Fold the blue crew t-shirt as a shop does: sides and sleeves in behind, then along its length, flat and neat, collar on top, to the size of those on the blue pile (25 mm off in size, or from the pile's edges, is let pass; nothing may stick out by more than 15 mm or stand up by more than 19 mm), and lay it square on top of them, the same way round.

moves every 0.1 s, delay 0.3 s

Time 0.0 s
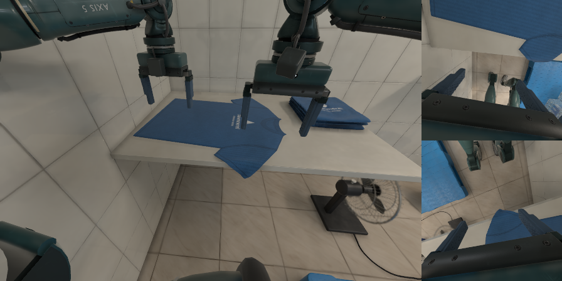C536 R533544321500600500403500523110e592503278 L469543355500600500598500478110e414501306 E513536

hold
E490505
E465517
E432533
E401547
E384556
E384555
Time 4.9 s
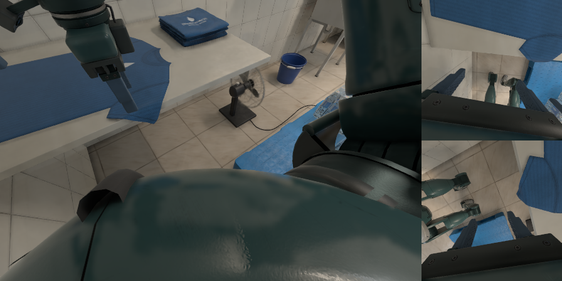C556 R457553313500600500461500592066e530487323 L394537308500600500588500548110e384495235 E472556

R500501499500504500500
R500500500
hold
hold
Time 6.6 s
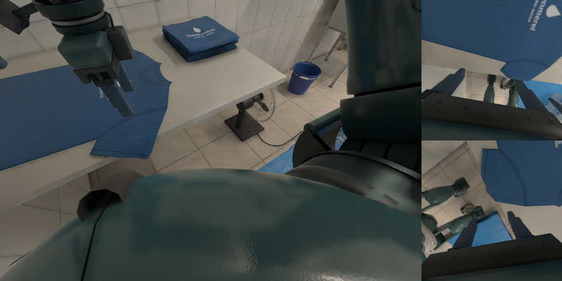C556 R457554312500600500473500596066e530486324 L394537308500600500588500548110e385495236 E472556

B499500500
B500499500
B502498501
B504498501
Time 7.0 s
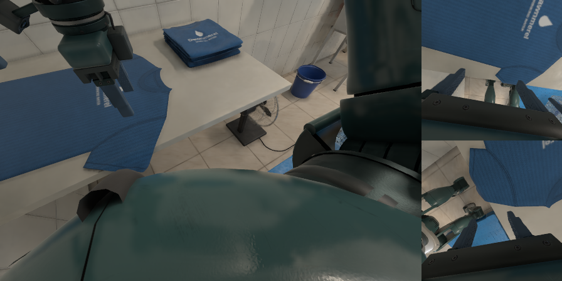C556 R457554312500600500473500596066e530486322 L394537308500600500588500548110e385495234 E472556

B504498501
B505497501
B506496501
B506496501
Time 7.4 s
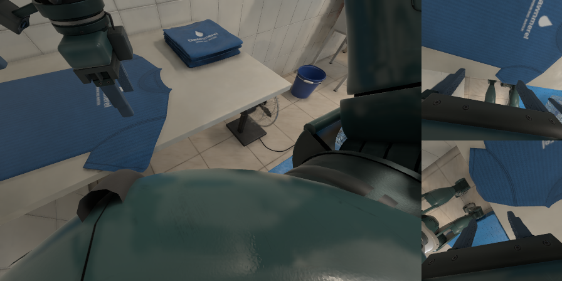C556 R457554312500600500472500596066e530486322 L394537308500600500588500548110e384495235 E472556

B506496502
B507496502
B507495502
B508495502
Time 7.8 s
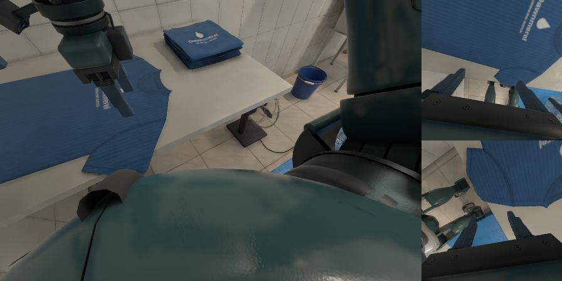C556 R457554312500600500472500596066e530486322 L394537308500600500588500548110e384495235 E472556

B508495502
B508495502
B509494502
B509494502
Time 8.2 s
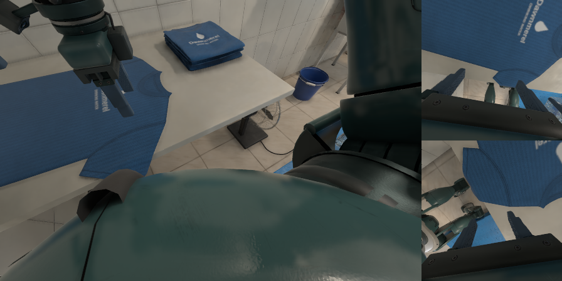C556 R457554312500600500472500596066e530486322 L394537308500600500588500548110e384495235 E472556

B509494502
B509494502
B509494502
B509495502
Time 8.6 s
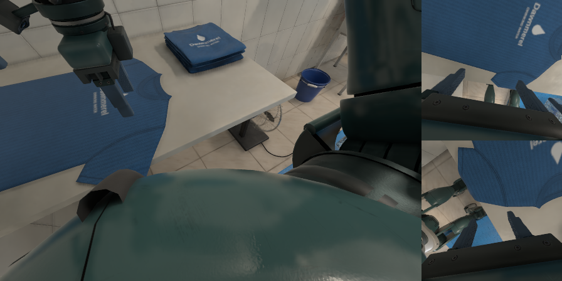C556 R457554312500600500472500596066e530486322 L394537308500600500588500548110e384495235 E472556

B509495502
B508495502
B508494502
B508495502
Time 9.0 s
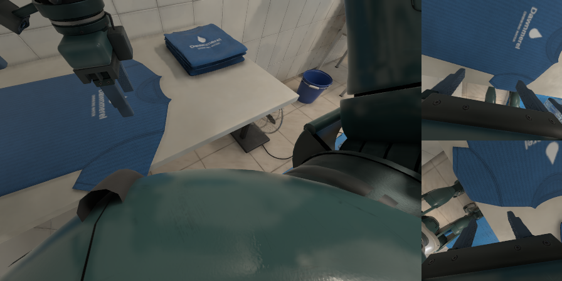C556 R457554312500600500472500596066e530486323 L394537308500600500588500548110e384495235 E472556

B507495501
B506496501
B506496502
B506496502
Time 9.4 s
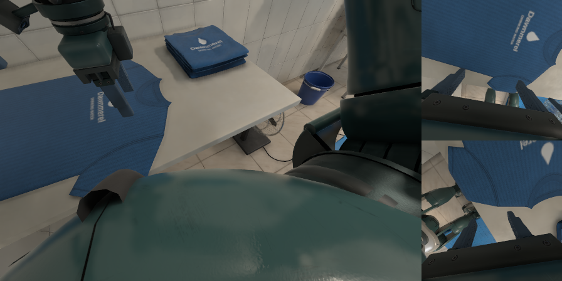C556 R457554312500600500472500596066e530486322 L394537308500600500588500548110e384495235 E472556

B505497501
B504498501
B504498501
B503498501
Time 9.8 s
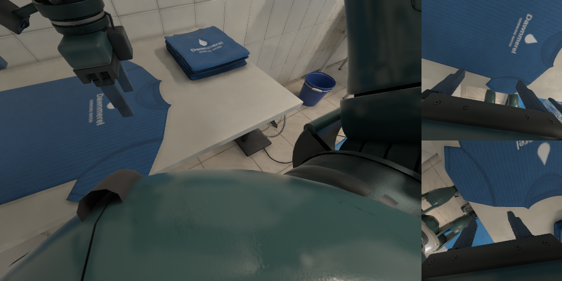C556 R457554312500600500472500596066e530486322 L394537308500600500588500548110e384495235 E472556

B502498500
hold
hold
hold
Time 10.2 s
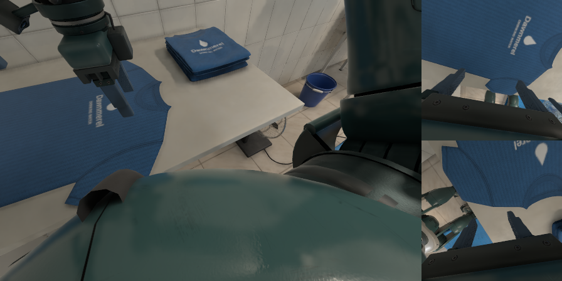C556 R457554312500600500472500596066e530486322 L394537308500600500588500548110e385495235 E472556

hold
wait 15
B508503493
B520507481
B530510472
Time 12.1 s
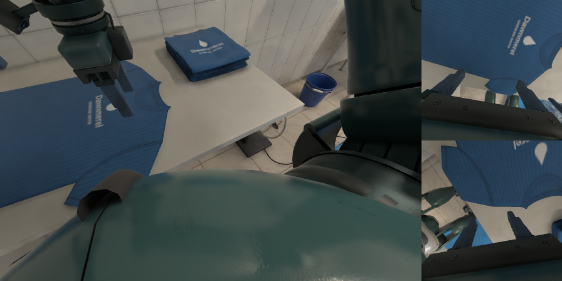C556 R457554312500600500472500596066e530486322 L394537308500600500588500548110e384495235 E472556

B529510474
B517506485
hold
hold
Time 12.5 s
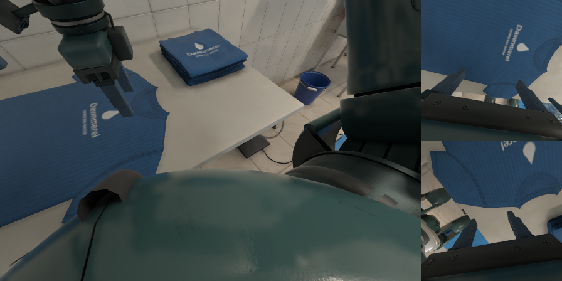C556 R457554312500600500473500596066e530486321 L394537308500600500588500548110e385495234 E472556

hold
hold
hold
hold
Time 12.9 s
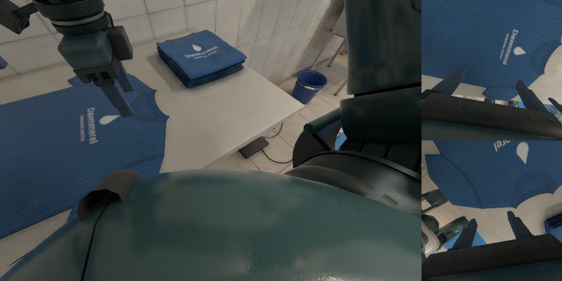C556 R457554312500600500472500596066e530486322 L394537308500600500588500548110e384495235 E472556

hold
L500501500
R500501500e499497501 Le499497500
Re499494502 Le498495499
Re498493503 Le497493499
Re498492503 Le497492499
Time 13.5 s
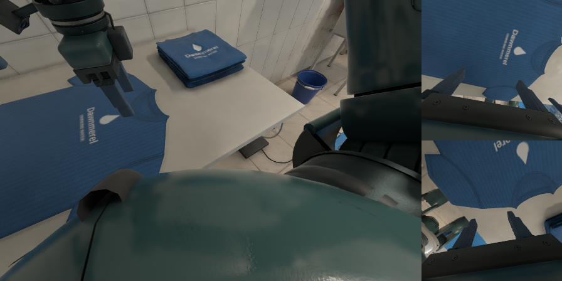C556 R457555312500600500472500596066e530486322 L394537308500600500588500548110e384495234 E472556

Re497490503 Le496491499
Re497488503 Le496490499
Re496487504 L500501500e496488499
Re496487504 Le496487499
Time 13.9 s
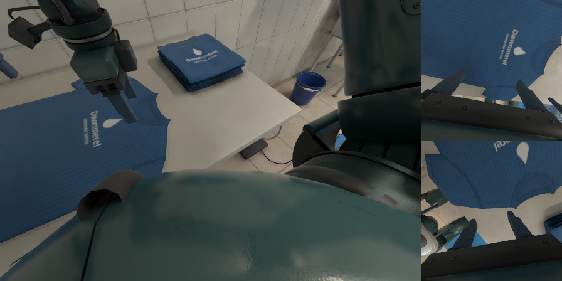C556 R457560312500600500473500596066e529488323 L394543308500600500588500548110e383497234 E472556

Re495487504 Le496487500
Re495487504 Le496487500
Re495487503 Le496487500
Re495487503 Le496487500
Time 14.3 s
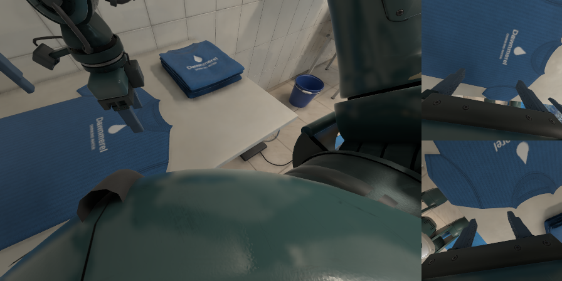C556 R457569312500600500473500596066e527491325 L394552308500600500588500548110e381500234 E472556

Re495487503 Le497487500
Re495488503 Le497487501
R500500500e495488503 L500500499e497488501
Re494488503 Le497487501
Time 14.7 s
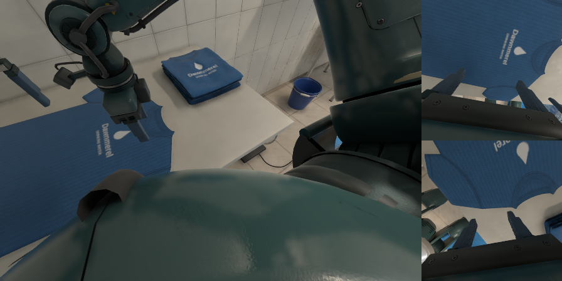C556 R457578312500600500473500596066e524494326 L394560308500600500588500548110e380503234 E472556

R500499500e495489503 Le498488502
Re496491502 Le498490502
Re497493501 L500499501e499493501
Re498495501 L500499500e499495501
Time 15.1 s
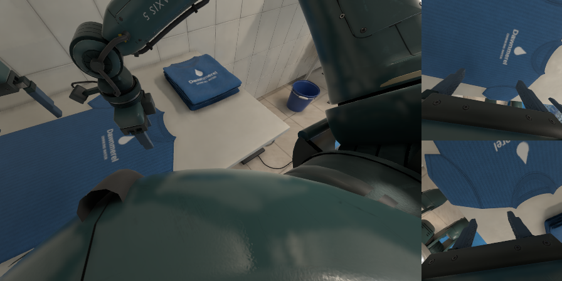C556 R457586312500600500473500596066e522497327 L394569308500600500588500548110e378506235 E472556

Le499496500
hold
hold
R500499500
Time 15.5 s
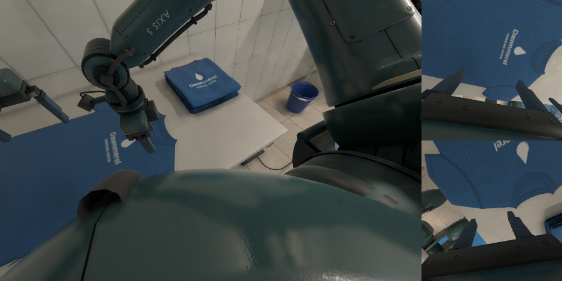C556 R457590312500600500473500596066e520499328 L394573308500600500588500548110e378508235 E472556

hold
hold
hold
E508498
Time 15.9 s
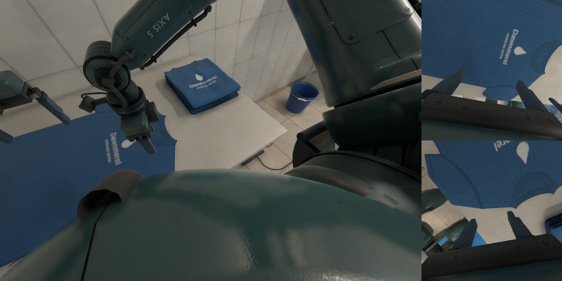C556 R457590312500600500473500596066e520499328 L394573308500600500588500548110e378508235 E472556

E530490
E563478
E595467
E617459
E624457
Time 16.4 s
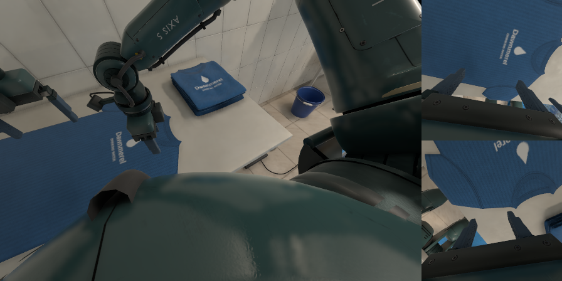C554 R466591316500600500483500599066e530500324 L403574318500600500593500538110e379508248 E478554

E614460
E588470
E552482
hold
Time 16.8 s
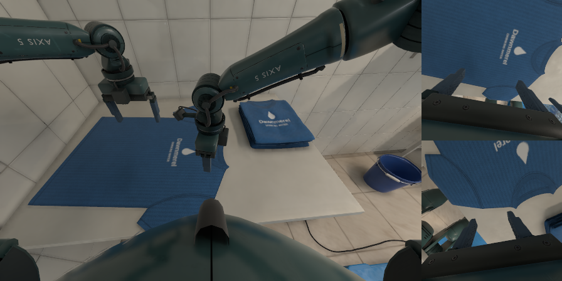C544 R510594319500600500533500594066e571503295 L456577352500600500599500488110e401511302 E508544

hold
hold
hold
hold
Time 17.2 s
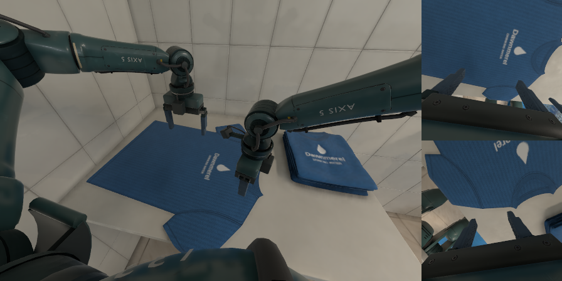C540 R526595315500600500550500587066e582504281 L479578357500600500596500470110e416513318 E518540

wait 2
Le497510503
Le494520505
L500500500e494525506
Le495524505
Le497523505
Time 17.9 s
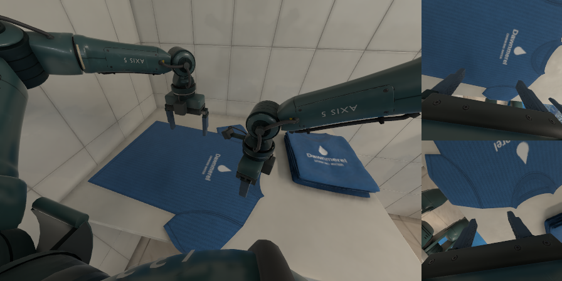C540 R526595315500600500550500587066e582504281 L479578357500600500595500470110e415517319 E518540

Le497524504
Le499523504
Le499523503
Le501522503
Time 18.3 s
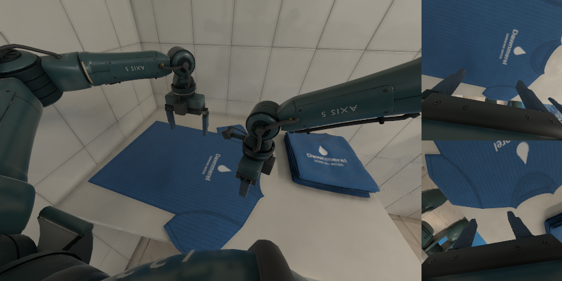C540 R526595315500600500550500587066e582504281 L479578357500600500595500470110e413528322 E518540

Le503520503
hold
hold
hold
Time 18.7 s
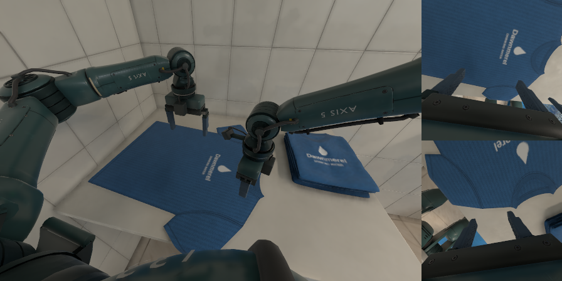C540 R526595315500600500550500587066e582504281 L479578357500600501595500470110e414537323 E518540

hold
hold
Re510514503
R499500500e518527506
Re519531506
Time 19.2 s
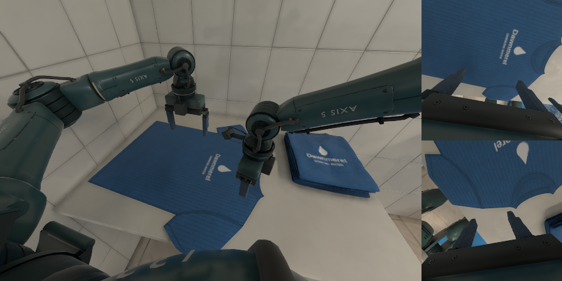C540 R526595315500600500550500587066e582504281 L479578357500600500595500470110e414538323 E518540

R500500500e516531505
Re514532504
R500500500e511528503
Re506518502 L500500500
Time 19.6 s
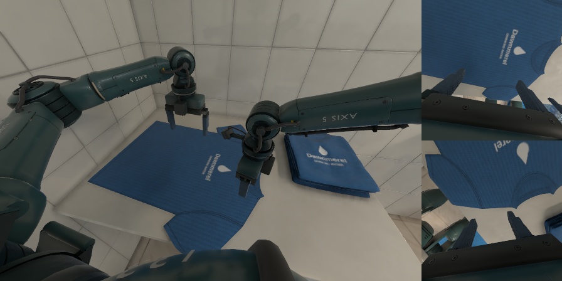C540 R526595315500600500550500587066e589517283 L479578357500600500595500470110e414538323 E518540

hold
hold
hold
R500501500 L495501501500498500460
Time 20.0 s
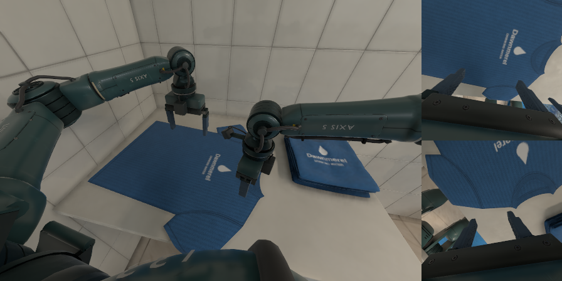C540 R526595315501600500550500587066e592525284 L479578357500600500595500470110e414538323 E518540

R500502500500499501500 L491503501500496500460
R500504500 L488504501500494500460
R501504500 L486504502500493500500
R501505501500499500500 L484504503500492500500
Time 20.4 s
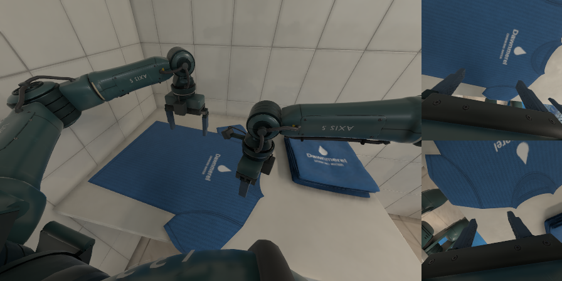C540 R526595315500600500550500587066e592525284 L478578357500600501596500472102e412538322 E518540

R501505501 L483505503500491500500
R501505501500499500500 L481506503500490500500
R501505501500499500500 L480506502500490500500
R501506501500499500500 L479507502500489500500
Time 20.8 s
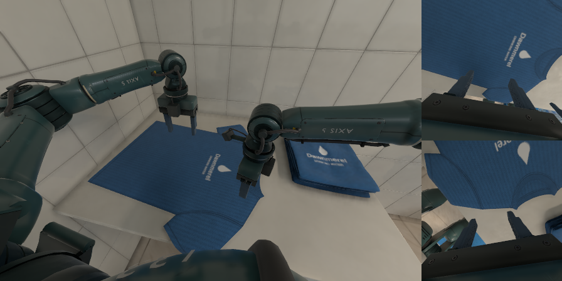C540 R527598315500600500549500587066e592526284 L471580358500600501599500483067e407539320 E518540

R501507500500499500500 L478508503500489500500
R501507500500499500500 L476509504500488500500
R501507501500499500500 L475509504500487500500
R501508501500498500500 L475510503500487500500
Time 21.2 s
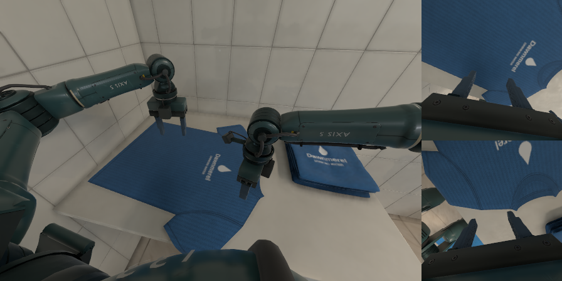C540 R527600315500600500547500588066e593528284 L462583359500600501600500499067e401541316 E518540

R501508501 L474511503499486500500
R502508501500499500500 L474511504500486500500
R502508501500499500500 L474511504500486500500
R501508501500498500500 L473512503500486501500
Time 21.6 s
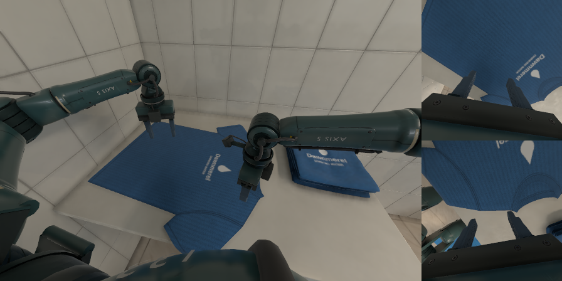C540 R527603316500600500545500589066e593530285 L451588361500600500598500519067e395542311 E518540

R501508501 L472513504500485501500
R502509501500498500500 L473513504500485500500
R502509501 L473513503500485500500
R501508501500499500500 L473513503500485500500
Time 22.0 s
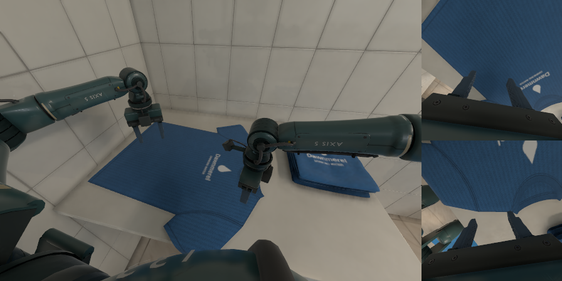C540 R528607316500600500543500590066e593532285 L440593362500600500592500540067e390543306 E518540

R501508501500498500500 L473514503500485500500
R501508501 L474514504500485500500
R502509501500499500500 L474514503500485500500
R502509501500498500500 L474514503500486500500
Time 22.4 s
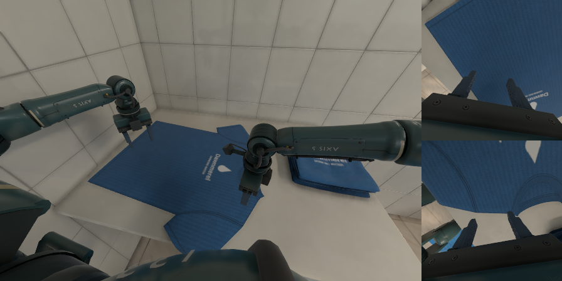C540 R529611317500600500541500591066e593534285 L428599364500600500580500560067e386545301 E518540

R501508501 L474515503500486501500
R501508501500499500500 L475514503500486501500
R501508501500498500500 L476514503500487500500
R501507501 L478514503500488500500
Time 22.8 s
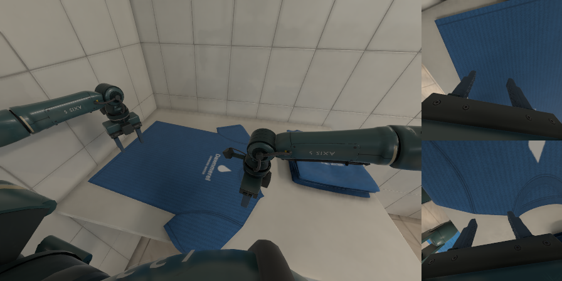C540 R530615317500600500539500592066e593536285 L416605365501600500565500576067e383546298 E518540

R501507500500499500500 L478514502500491500500
R502507500500499500500 L479513502500493500500
R502507501500499500500 L480513502501494500500
R501506501500499500500 L482513502500495500500
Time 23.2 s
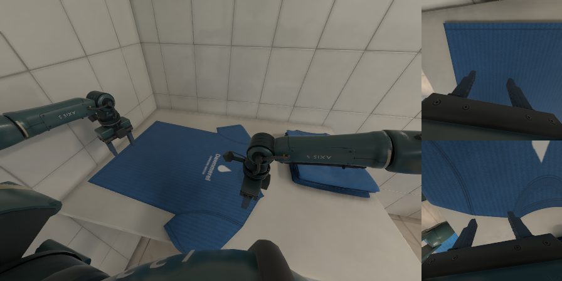C540 R530618317500600500537500593066e593538286 L406611367500600499549500587067e382546296 E518540

R501506501500499500500 L483513502500496500500
R501506501501499500500 L485512502500496501500
R501505500501499500500 L486511502500496501500
R500504500500499500500 L488510501500497500500
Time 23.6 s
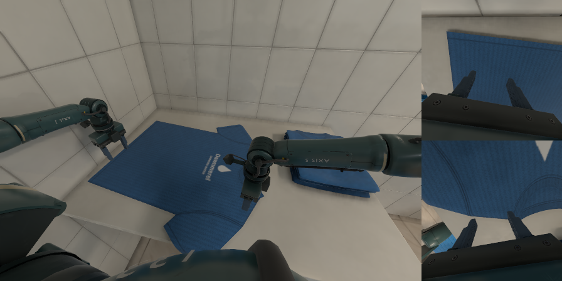C540 R531621318500600500535500594066e593540286 L397617367501600499541500591067e382548296 E518540

R501504500 L489510501500497500500
R501504500500499500500 L490508501501497500500
R501503500 L492506501501498500500
L495503500500499500500
